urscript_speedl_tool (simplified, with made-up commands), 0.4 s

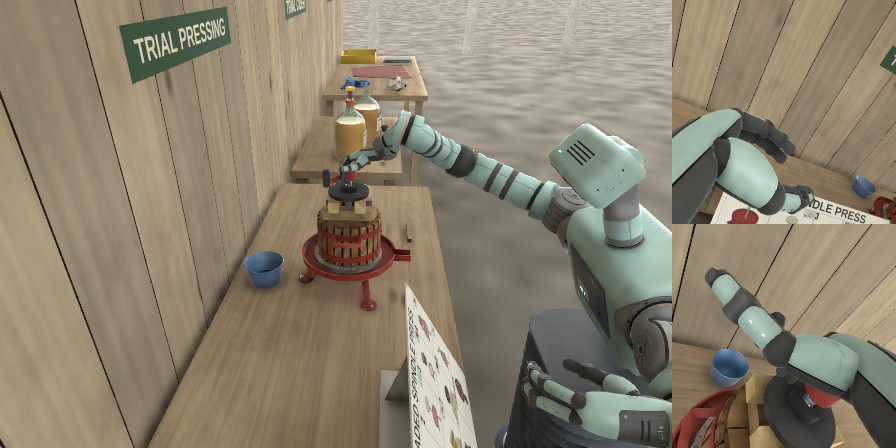R 33 460 1033, -26 96 -9, -75 -15 64, 32, tips 99 24 44, 18 67 105, 3 70 105. L 235 386 351, -24 31 92, 97 0 25, 34, tips 13 -15 105, 20 -62 105, 6 -63 105. Base. Camera 816, -1 48 87, 100 2 0

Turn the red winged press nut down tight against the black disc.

right: speedl(in_tool([-0.103, 0.177, 0.008, 0.00, 0.00, 0.00]), a=5)
right: rq_move(151)
right: set_thumb([0.001, 0.003, -0.008])
right: set_index([-0.001, 0.003, 0.001])
right: set_middle([0.000, 0.000, 0.000])
left: speedl(in_tool([0.001, 0.000, 0.001, 0.00, 0.00, 0.00]), a=5)
left: rq_move(146)
left: set_thumb([0.000, 0.000, 0.000])
left: set_index([0.000, 0.000, 0.000])
left: set_middle([0.000, 0.000, 0.000])
set_base([0.000, 0.000, 0.000])
